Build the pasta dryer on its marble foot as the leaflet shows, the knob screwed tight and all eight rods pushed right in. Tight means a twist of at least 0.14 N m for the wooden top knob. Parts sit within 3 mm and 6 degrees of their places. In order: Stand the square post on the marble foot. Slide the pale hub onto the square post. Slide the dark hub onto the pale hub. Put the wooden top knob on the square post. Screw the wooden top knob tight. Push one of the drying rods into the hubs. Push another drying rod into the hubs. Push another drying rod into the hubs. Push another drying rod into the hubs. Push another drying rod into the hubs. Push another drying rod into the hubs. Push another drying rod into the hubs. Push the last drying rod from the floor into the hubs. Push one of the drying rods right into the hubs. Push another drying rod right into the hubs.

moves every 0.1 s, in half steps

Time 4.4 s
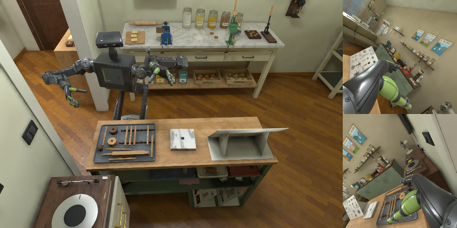C545 R358722509595524482480504402096t515488623i521606624m504606625r487607622l472604602e266744588 L488673488487515402402515515096t515512623i521394624m504394625r487393622l472396602e523702582

L500498500
hold
R499498502i501500500r500489501l500498501
Ri502500500m501500500r500458494l502476507 L497498501
Ri502500500m502500500r502437467l506446496
Rm502500500r503449447l507439468
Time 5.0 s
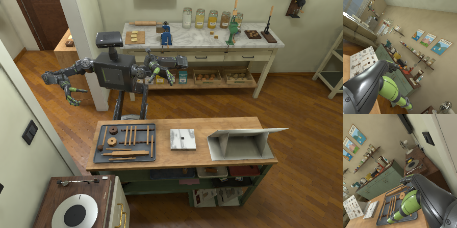C545 R358722509595524482480504402096t515488623i523605624m505606625r488550603l476563606e266744588 L488673488487515402402515515096t515512623i521394624m504394625r487393622l472396602e523702582

R498500499r502477457l505461455
Rl501489465
Rr500500496l500500486
Rr500500498l501500497
R500494500r500500498l501500498 L500496500
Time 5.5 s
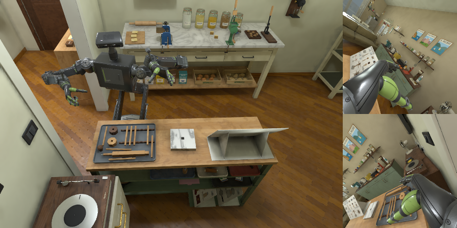C545 R358722509595524482480504402096t515488623i523606624m506606625r490540570l479538563e266744588 L488673488487515402402515515096t515512623i521394624m504394625r487393622l472396602e523702582

R500484500r500500498e500486500 L500486500e500488500
R499472502r500500498l500500498e499472502 L499472502e500472500
R497462501r500500498e499462502 L497458501e500462500
R497452501l500500499e500460496 L497450501e497454501
R498450499l500501499e500460496 L498452499e498454504
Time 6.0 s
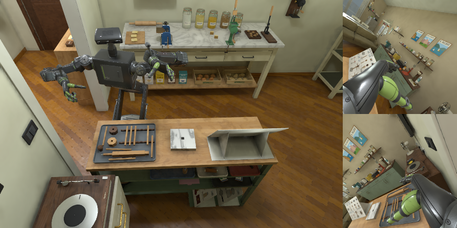C545 R358712509595524482480504402096t515488623i523606624m506606625r490539567l479538561e266737587 L488663488487515402402515515096t515512623i521394624m504394625r487393622l472396602e523693582

R500456500r500501499e501460498 L500456500e499458502
R500460500e500460500 L499460502e500462500
R499464502e499462502 L499464502e501464498
R499462502e499462502 L499462502e501462498
R499456502e500458500 L499456502e500458500
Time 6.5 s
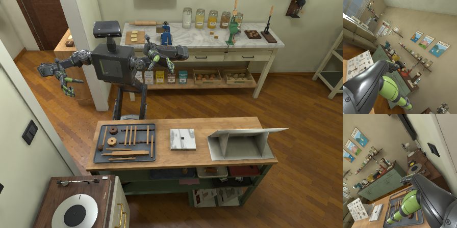C545 R358701509595524482480504402096t515488623i523606624m506606625r490540566l479539560e266726587 L488652488487515402402515515096t515512623i521394624m504394625r487393622l472396602e523682582

R500458500e500458500 L497456501e500458500
R500458500e500458500 L498456499e500458500
R499458502e500460500 L500458500e500460500
R499460502e500462500 L499460502e500462500
R499462502e500462500 L498460504e500462500
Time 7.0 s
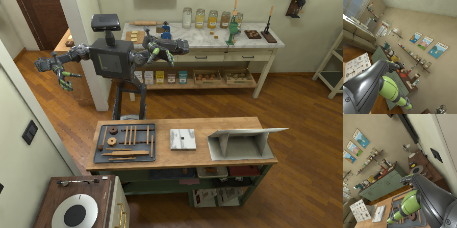C545 R358690509595524482480504402096t515488623i523606624m506606625r490540566l479539560e266714587 L488641488487515402402515515096t515512623i521394624m504394625r487393622l472396602e523671582

R499464502e499464502 L499464502e501466498
R499474502e499466506 L499474502e504474497
R499488502 L499488502e504486497
hold
hold
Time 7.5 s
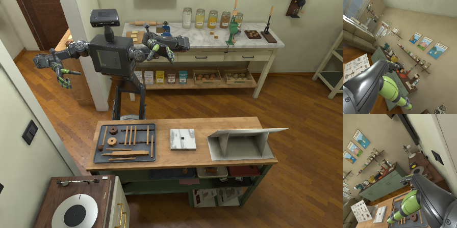C545 R358686509595524482480504402096t515488623i523606624m506606625r490540566l479539560e266708588 L488637488487515402402515515096t515512623i521394624m504394625r487393622l472396602e523665582

hold
hold
hold
B500502501
B500507503
B501513506
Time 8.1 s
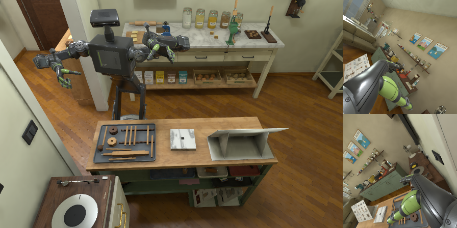C545 R359686509596523482480504402096t515488623i523606624m506606625r490540566l479539560e267708587 L489637488487515402402515515096t515512623i521394624m504394625r487393622l472396602e525665582

B501520508
B501525510
B501531513
L505498503 B501536515
B501541517
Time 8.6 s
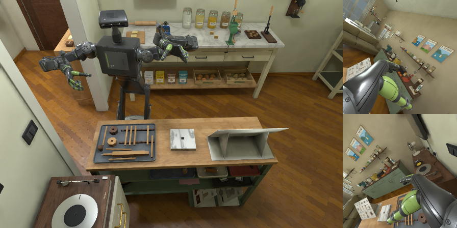C545 R378686504596524486485504401096t515488623i523606624m506606625r490540566l479539560e283708578 L509637489492515401402515511096t515512623i521394624m504394625r487393622l472396602e540665585

B501544519
B501549521
B501552522
B502556523
B502558524
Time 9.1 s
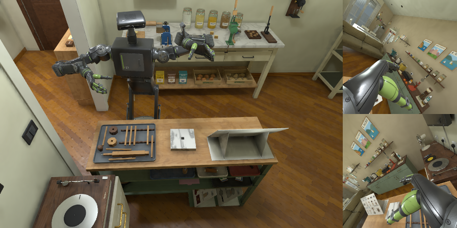C545 R410686498597524493492504400096t515488623i523606624m506606625r490540566l479539560e313708564 L542637493499515401401515504096t515512623i521394624m504394625r487393622l472396602e569665592

B501560525
B501562526
B501563527
B501563527
B502563526
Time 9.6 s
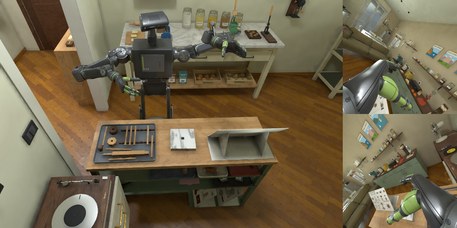C545 R460686495597524504503504400096t515488623i523606624m506606625r490540566l479539560e352708551 L591637504509515402401515493096t515512623i521394624m504394625r487393622l472396602e604665604

B502562526
B501561526
B501559525
B502556523
B501554522
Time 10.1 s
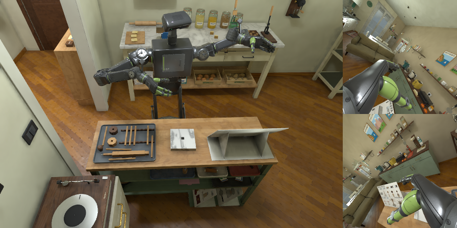C545 R504686496596524513513504401096t515488623i523606624m506606625r490540566l479539560e391708541 L634637518519515403402514483096t515512623i521394624m504394625r487393622l472396602e636665618

B501551521
B501547520
B501541518
B501537516
B501532514
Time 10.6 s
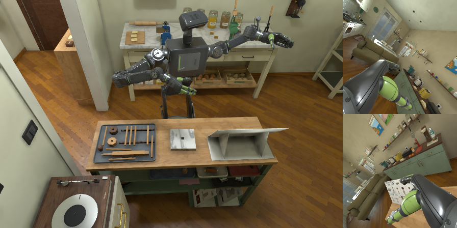C545 R537686499595524520520504402096t515488623i523606624m506606625r490540566l479539560e420708536 L665637531526515405404514476096t515512623i521394624m504394625r487393622l472396602e659665631

B501527511
B501521508
B501516506
B500509504
hold
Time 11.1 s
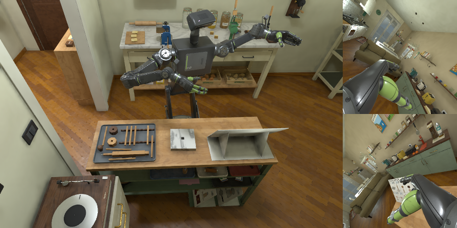C545 R550686501594524523523504403096t515488623i523606624m506606625r490540566l479539560e433708535 L678637537529515405405514473096t515512623i521394624m504394625r487393622l472396602e669665637

hold
hold
hold
hold
hold
